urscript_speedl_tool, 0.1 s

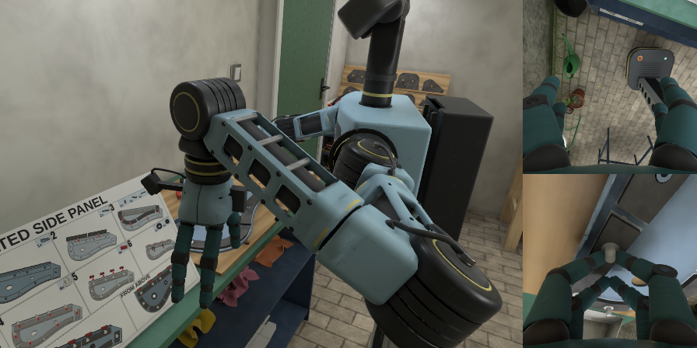R -177 579 1048, 0 97 -26, 100 0 3, 6, tips 18 -10 130, 19 12 130, -19 5 131, -19 -6 131. L -58 321 437, 0 100 0, 22 0 98, 112, tips 19 66 131, 19 -66 131, -19 -66 131, -19 66 131. Base. Camera 1444, 2 38 92, 100 -5 0

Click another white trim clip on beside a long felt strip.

speedl(in_tool([-0.002, -0.004, -0.017, 0.00, 0.00, 0.00]), a=5) # right
rq_move(227) # right
set_thumb([0.000, -0.022, 0.000]) # right
set_index([0.000, 0.027, 0.000]) # right
set_middle([0.000, 0.026, -0.003]) # right
set_ring([0.000, -0.025, -0.003]) # right
speedl(in_tool([0.006, 0.001, 0.001, 0.00, 0.00, 0.00]), a=5) # left
rq_move(0) # left
set_thumb([0.000, 0.000, 0.000]) # left
set_index([0.000, 0.000, 0.000]) # left
set_middle([0.000, 0.000, 0.000]) # left
set_ring([0.000, 0.000, 0.000]) # left
set_base([0.000, 0.000, 0.00])
